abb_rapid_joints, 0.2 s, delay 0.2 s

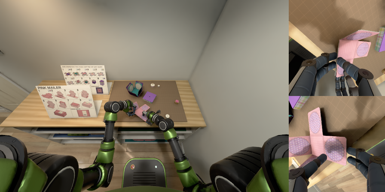R joints -19 -17 122 36 -44 143, 456 -14 70, 34 35 -87, -62 -61 -48, 45, tips 0 -31 146, 12 30 146, -12 31 147. L joints -4 -3 121 37 -76 150, 491 90 106, 9 -27 -96, 73 -64 25, 0, tips 0 7 145, 12 -7 146, -12 -7 146. Torso joints 628. Base. Head 0 52. Camera 108 0 807, 62 0 -79, 0 -100 0
T_ROB_R: MoveAbsJ [-18.7,-16.8,121.7,36.3,-44.1,142.6], vmax, fine, tool0;
T_ROB_R: g_MoveTo 44.7;
T_ROB_R: Set_thumb [0.0,-31.4,146.0];
T_ROB_R: Set_index [11.5,30.4,146.4];
T_ROB_R: Set_middle [-11.5,30.5,146.6];
T_ROB_L: MoveAbsJ [-4.2,-2.8,121.2,36.6,-76.0,149.9], vmax, fine, tool0;
T_ROB_L: g_MoveTo 0.0;
T_ROB_L: Set_thumb [0.0,7.2,145.0];
T_ROB_L: Set_index [11.5,-6.6,145.7];
T_ROB_L: Set_middle [-11.5,-6.9,145.7];
Set_torso [627.8];
Set_base [0.0,0.0,0.0];
Set_head [-0.1,51.7];

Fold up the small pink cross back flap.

T_ROB_R: MoveAbsJ [-20.1,-13.6,120.3,33.2,-45.4,146.0], vmax, fine, tool0;
T_ROB_R: g_MoveTo 44.6;
T_ROB_R: Set_thumb [0.0,-32.1,145.2];
T_ROB_R: Set_index [11.5,30.5,146.3];
T_ROB_R: Set_middle [-11.5,31.2,146.6];
T_ROB_L: MoveAbsJ [-5.2,-4.2,121.1,35.3,-73.7,148.5], vmax, fine, tool0;
T_ROB_L: Set_thumb [0.0,-1.3,140.7];
T_ROB_L: Set_index [11.5,0.6,142.3];
T_ROB_L: Set_middle [-11.5,0.1,142.7];
Set_base [-0.1,0.0,0.0];
